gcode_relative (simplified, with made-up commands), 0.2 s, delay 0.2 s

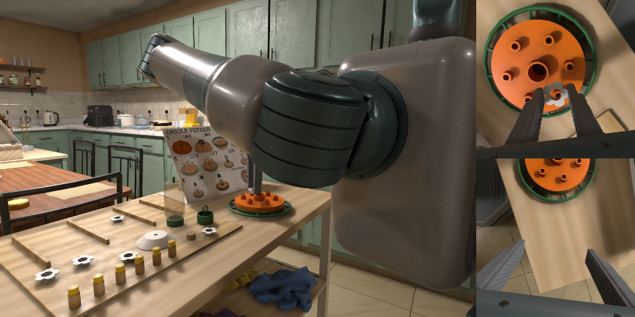R 586 -336 1008, 3 23 -97, 99 -11 0, 97. L 570 -76 902, 0 0 -100, -97 23 0, 36. Base. Camera -149 480 1154, 81 -56 -17, -56 -83 0

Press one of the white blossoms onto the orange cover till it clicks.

T2 G91 G1 X8.1 Y-21.7 Z-4.4 A0.0 B0.0 C1.7 S26.0
